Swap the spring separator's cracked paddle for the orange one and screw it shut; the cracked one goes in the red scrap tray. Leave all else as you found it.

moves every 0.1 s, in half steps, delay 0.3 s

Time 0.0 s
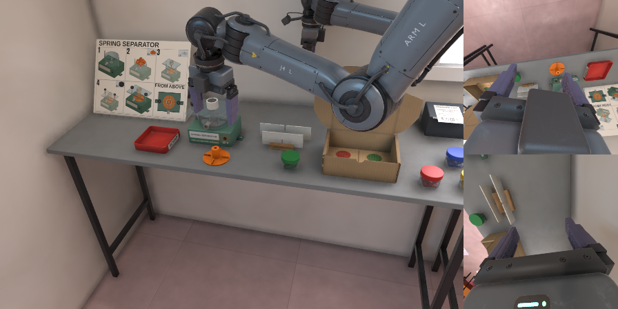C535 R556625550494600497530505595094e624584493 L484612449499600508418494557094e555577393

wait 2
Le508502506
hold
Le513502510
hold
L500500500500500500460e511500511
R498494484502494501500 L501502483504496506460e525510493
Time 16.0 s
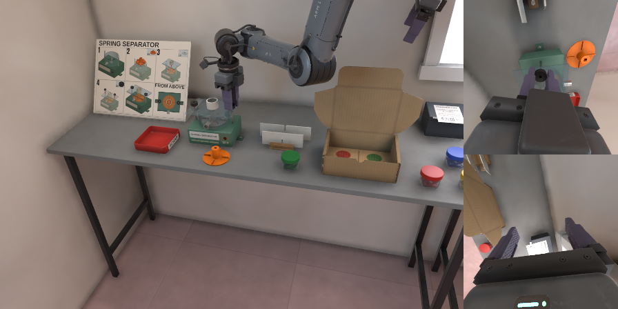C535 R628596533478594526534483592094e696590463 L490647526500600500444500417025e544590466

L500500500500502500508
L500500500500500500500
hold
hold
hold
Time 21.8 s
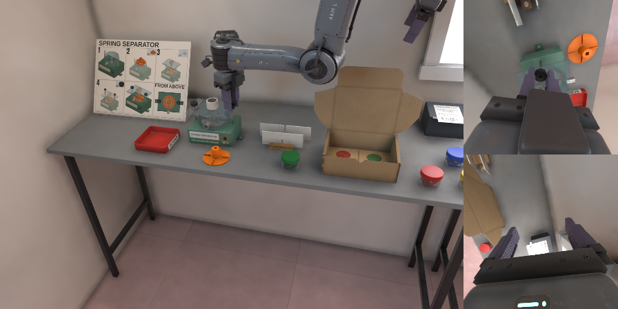C535 R628596532478594526534483593094e696590463 L490647526500600500432500427025e552590473

L500500500500394500500
L500500500500394500500
L500500500500392500500
L500500500500392500500
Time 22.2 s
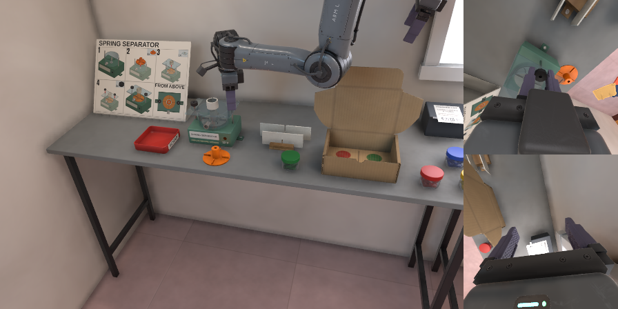C535 R628596532478594526534483593094e696590463 L490647526500600500517500401025e555591469

L500500500500394500500
L500500500500394500500
L500500500500392500500
L500500500500392500500
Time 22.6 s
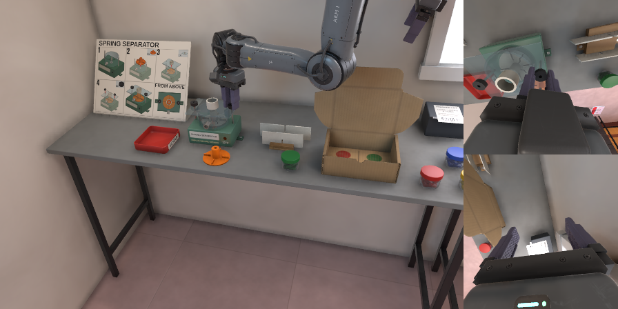C535 R628596532478594526534483593094e696590463 L490647526500600500584500446025e556591465

L500500500500394500500
L500500500500392500500
L500500500500392500500
L500500500500392500500
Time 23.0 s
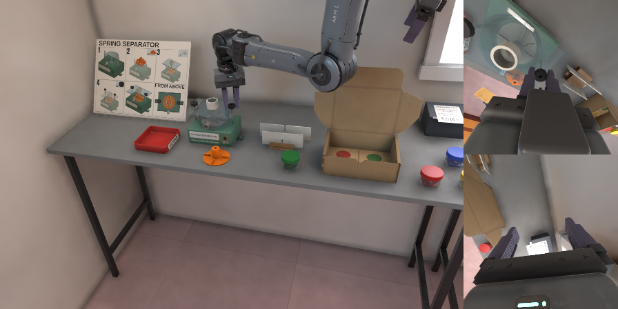C535 R628596533478594526534483592094e696590463 L490647526500600500597500525025e556592463

L500500500500394500500
L500500500500394500500
L500500500500392500500
L500500500500392500500
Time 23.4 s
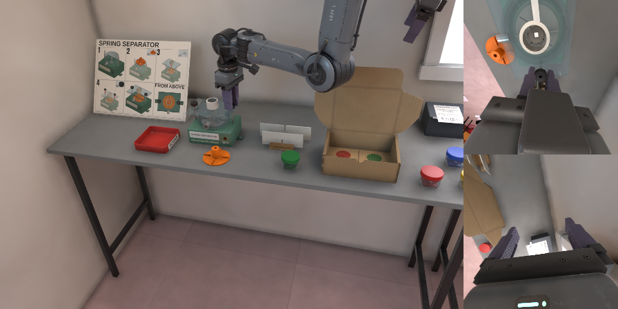C535 R628596532478594526534483592094e696590463 L490647526500600500555500583025e554592462

L500500500500392500500
L500500500500392500500
L500500500500392500500
L500500500500394500500e470494515
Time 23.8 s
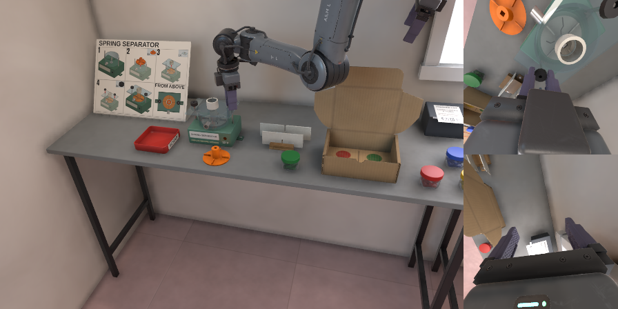C535 R628596533478594526534483592094e696590463 L490647526500600500476500597025e551591463

L500500500500394500500e475494513
L500500500500392500500e489496506
L500500500500392500500e497498503
L500500500500392500500e500500500
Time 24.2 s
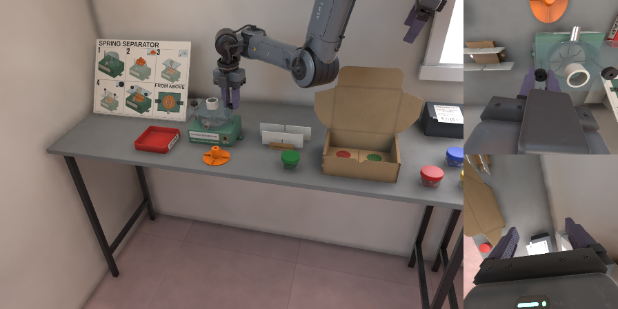C535 R628596533478594526534483592094e696591463 L490647526500600500408500539025e546590465

L500500500500392500500e500500500
L500500500500392500500e500500500
L500500500500406500500e498500499
L500500500500448500500
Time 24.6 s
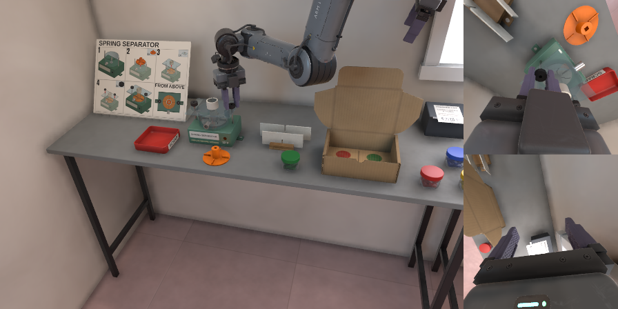C535 R628596532478594526534483593094e696590463 L490647526500600500409500458025e544590466

L500500500500484500500
hold
hold
L500500500500500500510
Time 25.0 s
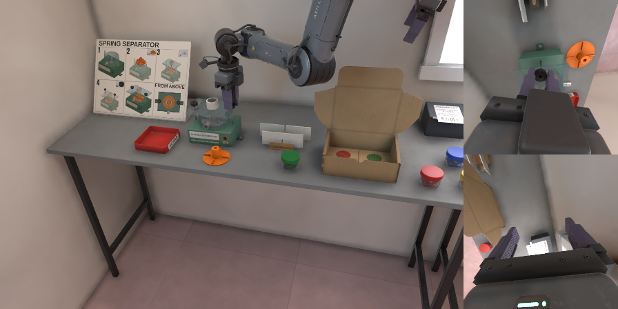C535 R628596532478594526534483593094e696591463 L490647526500600500444500417025e544590466

L500500500500500500508
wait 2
L500500500500514500500
L500500500500556500500
L500500500500592500500
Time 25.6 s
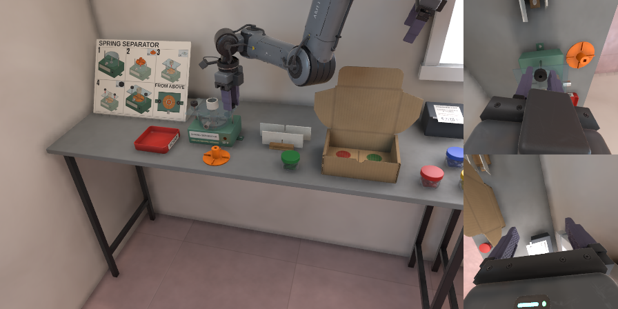C535 R628596532478594526534483592094e696591463 L490647526500600500444500417035e544590466

L500500500500604500500
L500500500500608500500
L500500500500608500500
L501500498500608500500
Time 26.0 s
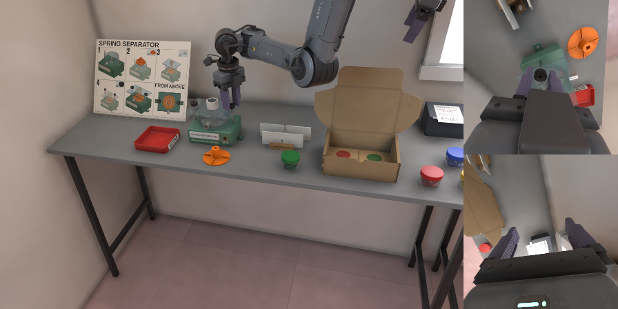C535 R628596532478594526534483593094e696591463 L490647526500600500417500444033e546590465

L500500500501606498500
L500500500501606498500
L500500500502606501500
L500500500502608501500
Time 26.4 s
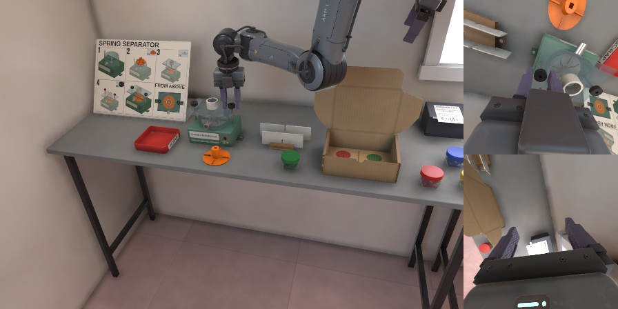C535 R628596532478594526534483593094e696591463 L490647526500600499403500524033e550591463

L500500500500608500500
L500500500500608500500
L500500500500606500500
L500500500500606500500
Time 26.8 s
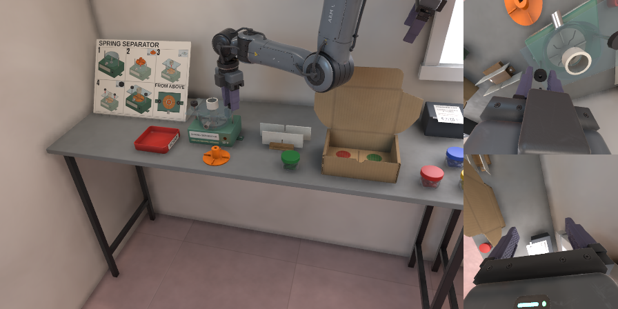C535 R628596532478594526534483593094e696591463 L490647526500600500443500582033e554592462

L500498500500606500500
L499498502500608500500
L499500502500608500500
L500500500500606500500
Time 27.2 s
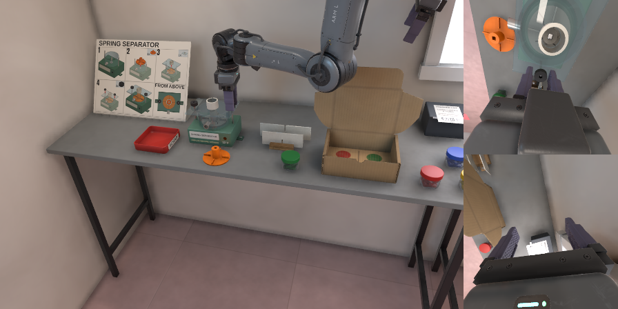C535 R628596532478594526534483593094e696591463 L490647526500600500532500595033e556592463

L501500498500608500500
L502502501498608499500
L502500501498606499500
L498500499500606500500e490496524
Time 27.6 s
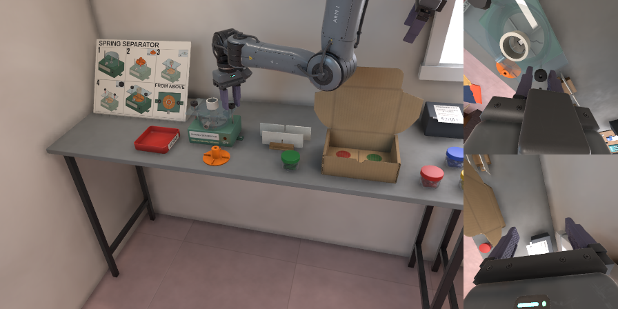C535 R628596532478594526534483592094e696591463 L490646526500600500592500540033e556592465

L500500500500608500500
L500500500500608500500
L500500500501606498500
L500500500500606500500
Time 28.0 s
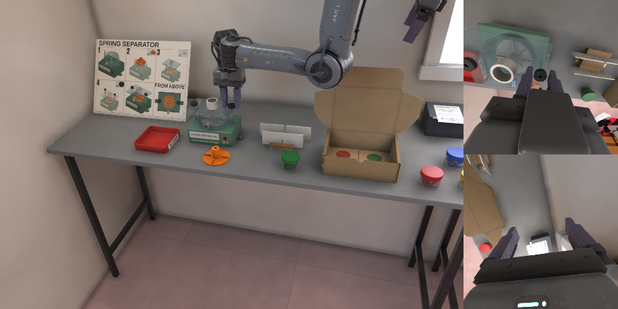C535 R628596532478594526534483592094e696590463 L490647526500600500592500460033e555591469

L499500502500606500500e493496510
L500500500498608499500e498498504
L502500501500608500500e503500499
L500500500500608500500e503500499
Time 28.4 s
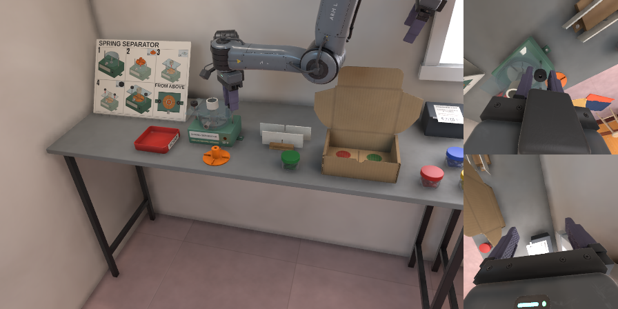C535 R628596532478594526534483592094e696590463 L490647526500600500532500405033e552590473

L500500500500606500500e500500500
L500500500500594500500e499500502
L500500500500554500500
hold
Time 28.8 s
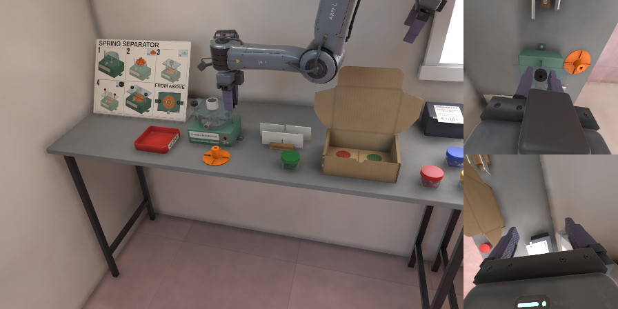C535 R628596532478594526534483593094e696590463 L490647526500600500452500412033e552590474

hold
L500500500500500500486
hold
hold
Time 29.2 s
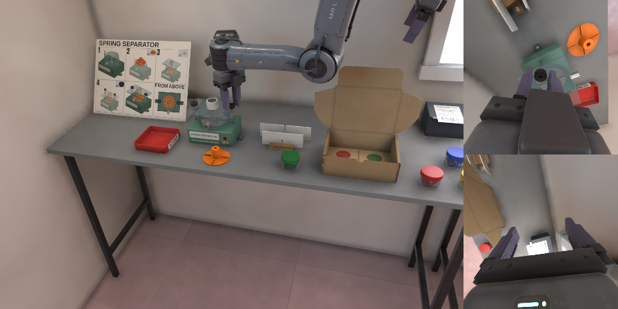C535 R628596532478594526534483593094e696591463 L490647526500600500419500441033e552590474

hold
L500500500500498500500
L500500500500466500500
L500500500500422500492
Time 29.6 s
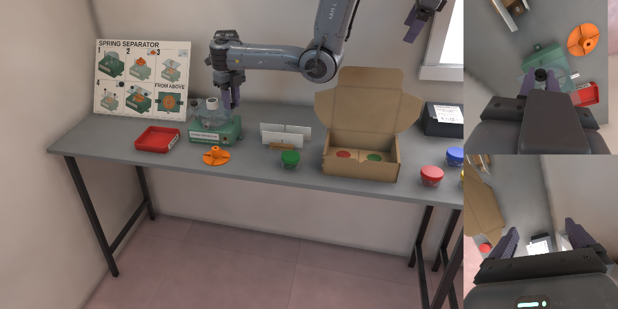C535 R628596532478594526534483592094e696591463 L490647526500600500419500442025e552590474

L500500500500398500500
L500500500500392500500
L500500500500392500500
L500500500500394500500
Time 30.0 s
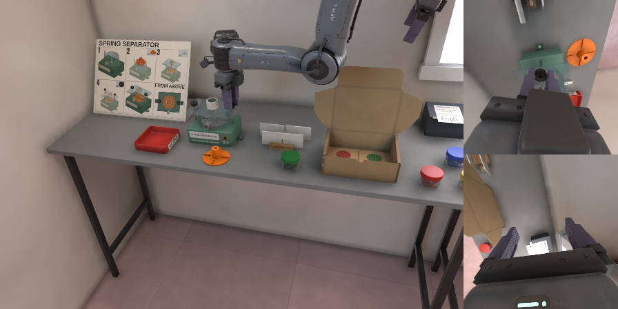C535 R628596532478594526534483593094e696591463 L490647526500600500447500415025e553590473

L500500500500394500500
L500500500500392500500
L500500500500392500500
L500500500500394500500
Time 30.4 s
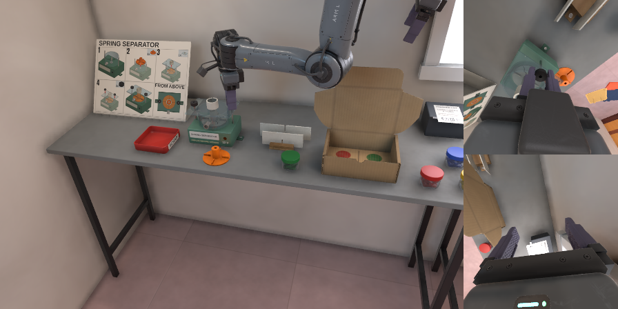C535 R628596532478594526534483593094e696591463 L490647526500600500527500404025e555591468

L500500500500394500500
L500500500500392500500
L500500500500392500500
L500500500500392500500
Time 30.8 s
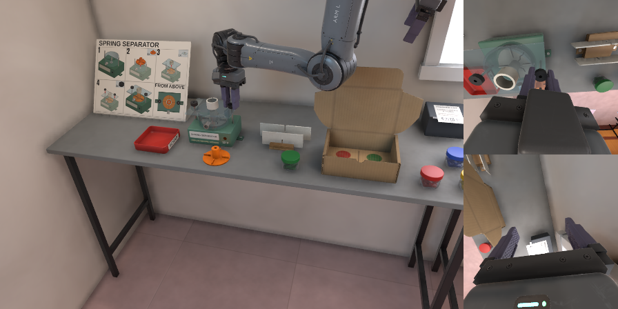C535 R628596532478594526534483593094e696591463 L490647526500600500589500455025e556592465

L500500500500392500500
L500500500500392500500
L500500500500392500500
L500500500500394500500
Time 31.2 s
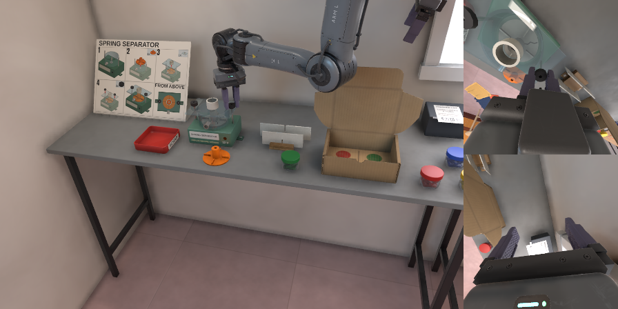C535 R628596532478594526534483592094e696591463 L490647526500600500593500536025e556592463

L500500500500394500500
L500500500500392500500
L500500500500392500500
L500500500500392500500
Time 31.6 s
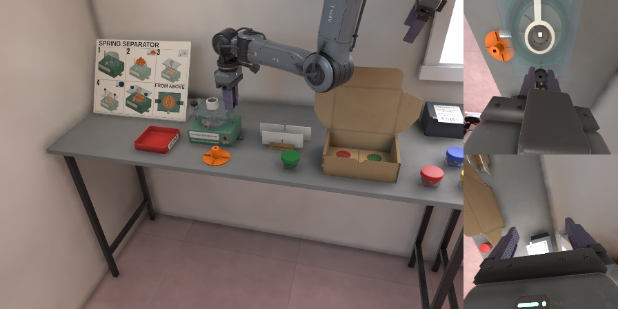C535 R628596532478594526534483592094e696591463 L490646526500600500537500593025e553592462

L500500500500392500500
L500500500500394500500
L500500500500394500500
L500500500500392500500
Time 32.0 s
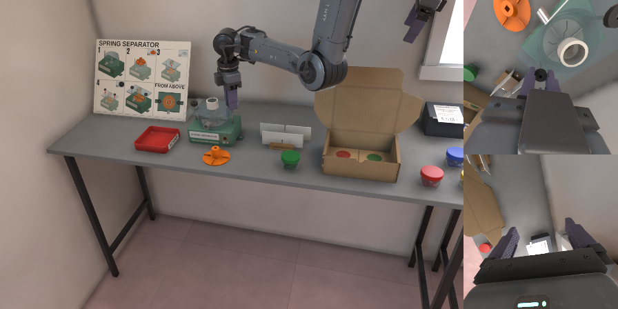C535 R628596533478594526534483592094e696591463 L490646526500600500456500590025e550591463

L500500500500392500500
L500500500500394500500e489496506
L500500500500394500500e499498502
L500500500500392500500e500500500
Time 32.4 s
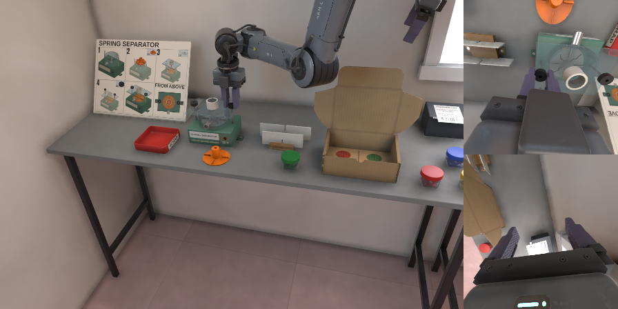C535 R628596533478594526534483592094e696591463 L490646526500600500408500538025e545590465

L500500500500392500500e501500498
L500500500500394500500e500500500
L500500500500424500500
L500500500500468500500
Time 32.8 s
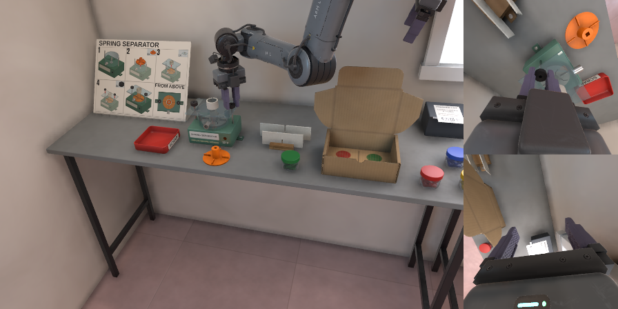C535 R628596532478594526534483593094e696590463 L490646526500600500414500449025e544590466

hold
hold
L500500500500502500510
L500500500500502500509
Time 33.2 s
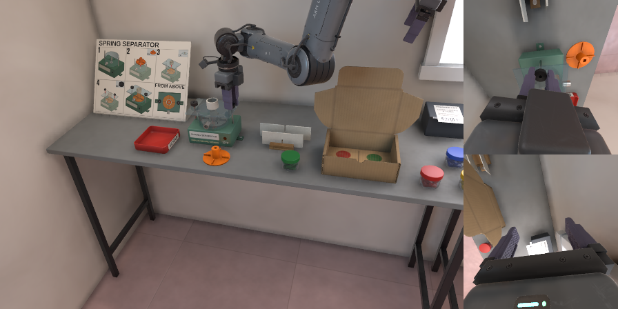C535 R628596532478594526534483592094e696590463 L490646526500600500445500417025e543590466

hold
hold
hold
hold
L500500500500514500500
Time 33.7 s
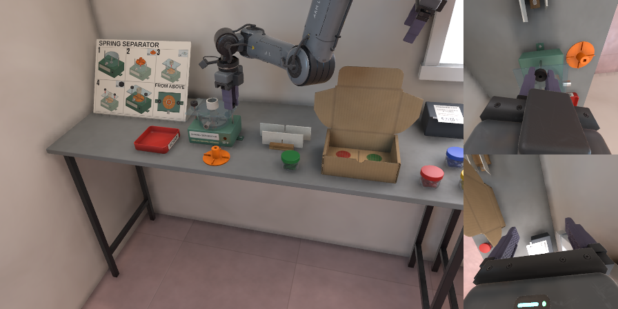C535 R628596532478594526534483593094e696590463 L490646526500600500444500417027e543590466

L500500500500554500500
L500500500500590500500
L500500500500606500500
L500500500500608500500
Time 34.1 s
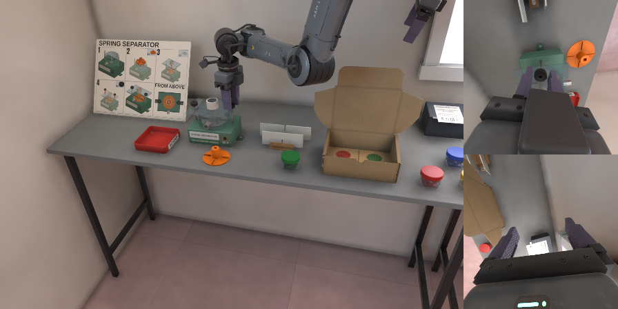C535 R628596532478594526534483592094e696590463 L490646526500600500440500420034e544590466

L498500499500606500500
L500500500500606500500
L502500501500608500500
L500500500500608500500
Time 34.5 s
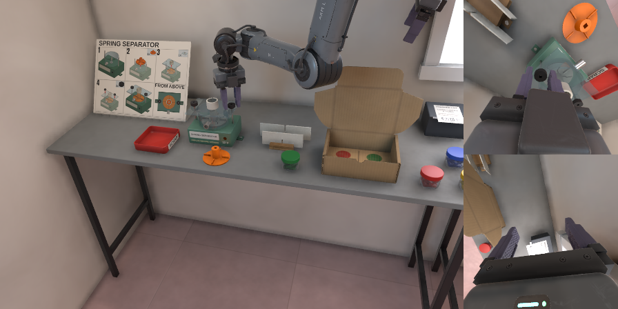C535 R628596532478594526534483593094e696590463 L490646526500600500401500483034e548591464

L500500500501606498500
L500500500501606498500
L500500500502608501500
L500500500502606501500
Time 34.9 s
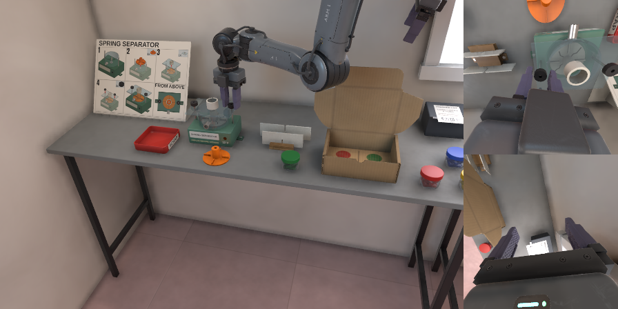C535 R628596532478594526534483593094e696590463 L490646526500600499415500553034e551591462

L500500500500606500500
L500498500500608500500
L500500500500608500500
L500500500500608500500
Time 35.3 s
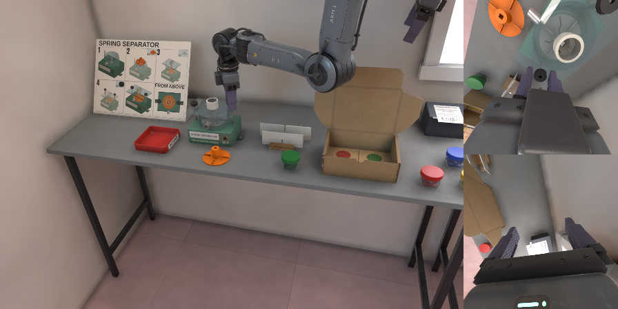C535 R628596532478594526534483593094e696590463 L490646526500600500491500600034e555592462

L500500500500608500500
L500500500500606500500
L500500500498606499500
L500500500498608499500e494498524
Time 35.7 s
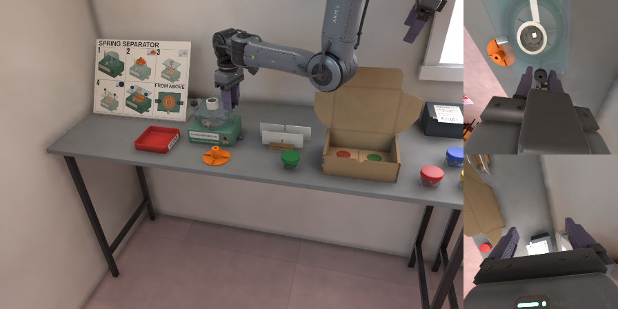C535 R628596532478594526534483593094e696590463 L490646526500600500568500574034e556592463

L499500502500608500500
L500500500500606500500
L500500500500606500500
L500500500500608500500
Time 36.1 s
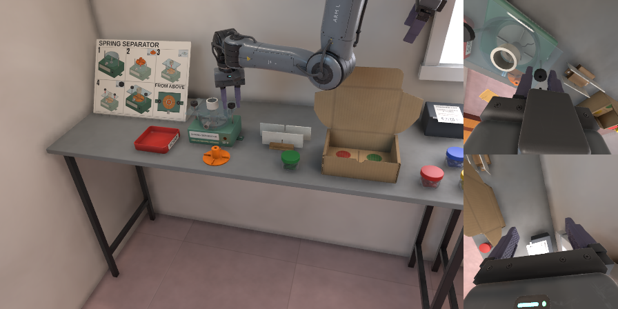C535 R628596532478594526534483593094e696590463 L490646526500600500599500510034e556591467

L500500500500608500500
L500500500498606499500
L500498500498606499500e493496517
L500500500501608498500e498498506
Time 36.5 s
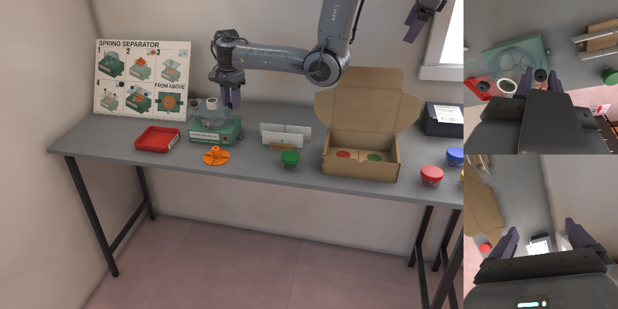C535 R628596532478594526534483592094e696591463 L490646526499600500575500434034e554591471

L502502501501608498500e499500502
L500500500500608500500e500500500
L500498500500608500500e501502498
L500500500500594500500
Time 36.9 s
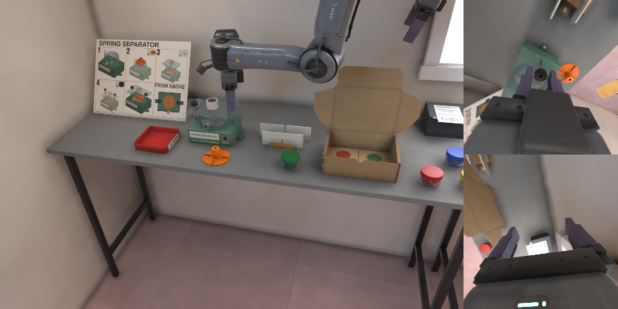C535 R628596533478594526534483592094e696590463 L490646526500600500491500400034e552590474

L500500500500552500500e500500500
L500500500500516500500
hold
L500500500
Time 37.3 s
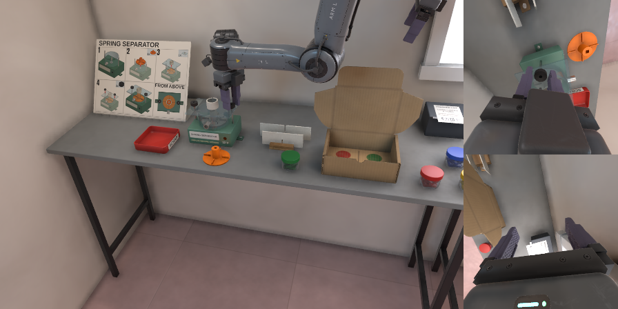C535 R628596532478594526534483592094e696590463 L491646526500600500423500436034e552590475

L497498501500498500486
hold
L500500500
hold
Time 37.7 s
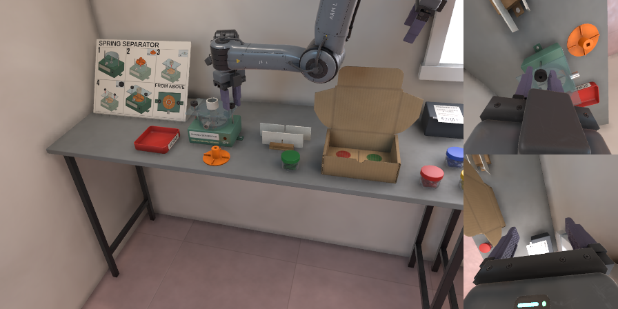C535 R628596532478594526534483593094e696590463 L491646526500600500419500442034e552590474

hold
hold
hold
hold
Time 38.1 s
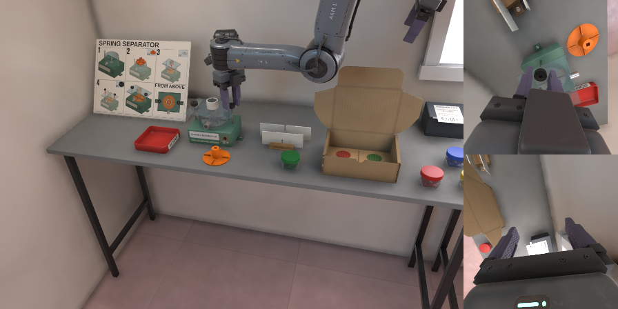C535 R628596532478594526534483592094e696590463 L490646526500600500419500441033e552590474

L500500500500488500492
L500500500500446500500
L500500500500408500500
L500500500500394500500
L500500500500392500500
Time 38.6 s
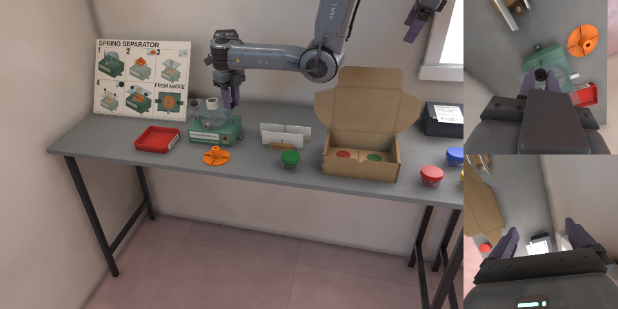C535 R628596532478594526534483592094e696590463 L490646526500600500420500440025e552590474

L500500500500392500500
L500500500500394500500
L500500500500394500500
L500500500500392500500
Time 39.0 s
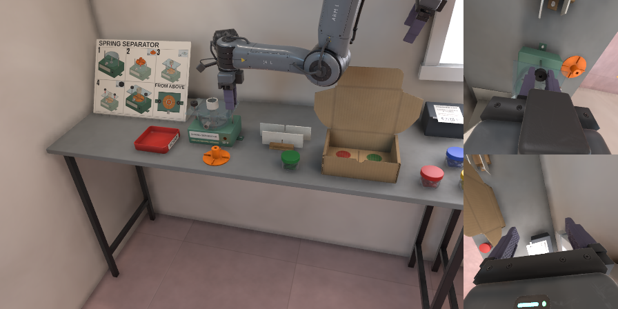C535 R628596532478594526534483593094e696590463 L490646526500600500486500401025e555591470

L500500500500392500500
L500500500500394500500
L500500500500394500500
L500500500500392500500
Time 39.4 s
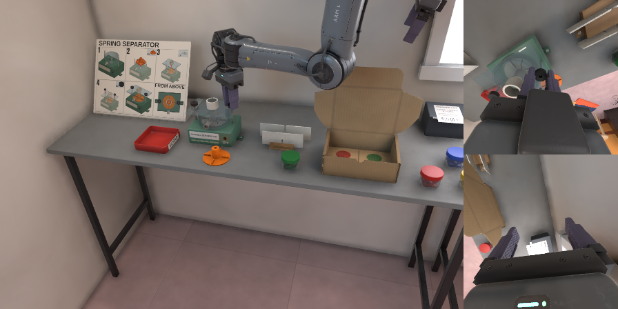C535 R628596532478594526534483593094e696590463 L490646526500600500555500417025e556591466

L499500502500392500500
L499500502500394500500
L499498502500394500500
L499498502500392500500
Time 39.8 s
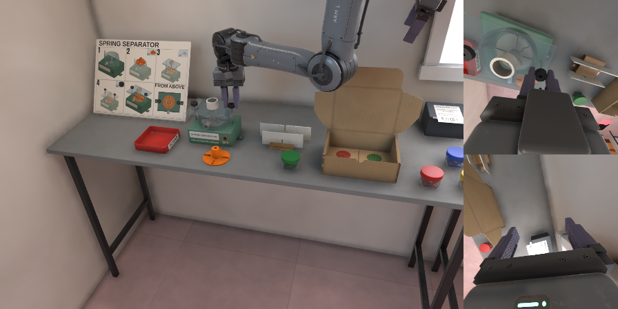C535 R628596532478594526534483593094e696590463 L490646526500600500599500484025e556591463

L499498502500392500500
L500498500500392500500
L500498500500394500500
L500498500500394500500
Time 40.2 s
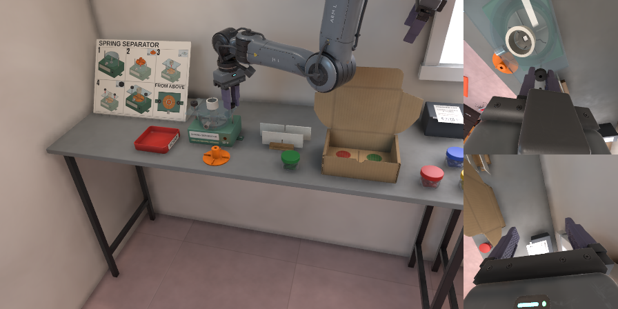C535 R628596532478594526534483593094e696590463 L490646526500600500571500570025e554591462

L498498499500392500500
L498498499500392500500
L498498499500394500500
L498498499500394500500
